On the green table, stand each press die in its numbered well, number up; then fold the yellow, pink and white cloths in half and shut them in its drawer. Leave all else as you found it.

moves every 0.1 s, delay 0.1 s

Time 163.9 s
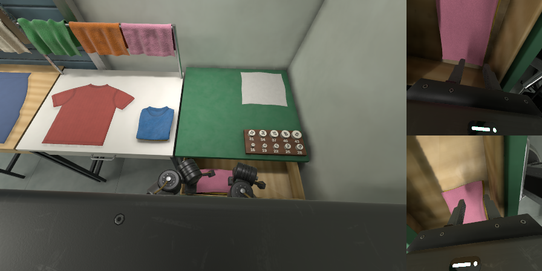C561 R536706293500600500495500400042e566642229 L487707295500600500495500400042e433642241

R501451504 L500453504
R500457514501499500500 L500458511501499501500
R498464527503499500500 L499463520502499501500
R497471539504498501500 L498470531504498501500
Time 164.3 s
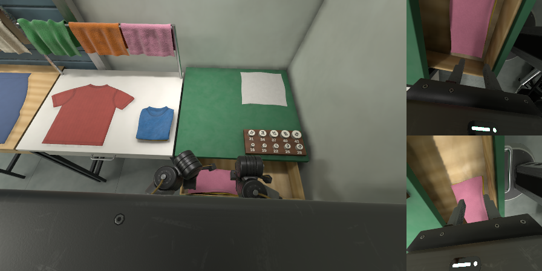C561 R536688295500600501495501400042e587638248 L486689297500600501495501400042e438642237

R497475546505497501500e493495533 L497475539505497500500
R498478549506497500500 L497477544506497500500
R497478549506497500500 L498478544506497500500
R497478549506497500500 L498477544506497500500
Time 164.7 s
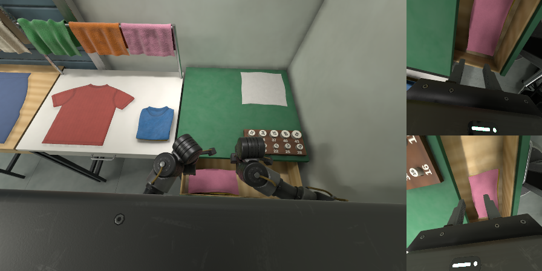C561 R535678311500600508499508400042e586636260 L486679311500600507498507400042e443641245

R497477549506497500500 L498477544506497500500
R498477549506497500500 L497477544506497500500
R498477549506497500500 L498477544506497500500
R499478547503497500500 L499478543504497500500
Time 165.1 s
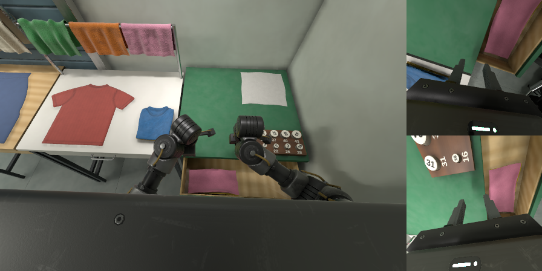C561 R534669330499599515503515401042e580634271 L485670328499599515502515401042e446639258

R500477546501497499500 L502476542502497500500
R501476545498497499500 L504476540499496500500e513484540
R502476545496496499500 L505475540496496500500e513481543
R502476544495496500500 L506476539495496499500e514478543
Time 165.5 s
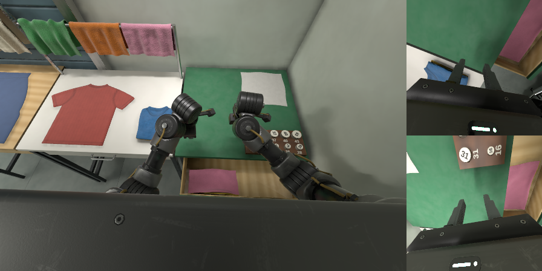C561 R534660348499599517507517402042e572629282 L486661344499599517507517402042e450635272

R502476544495496500500 L505475539495496499500e516475542
R502475544496496499500 L506475539496496499500e517472541
R502475543496496499500 L506475539496496500500
R503475544496497499500 L506475539496496500500
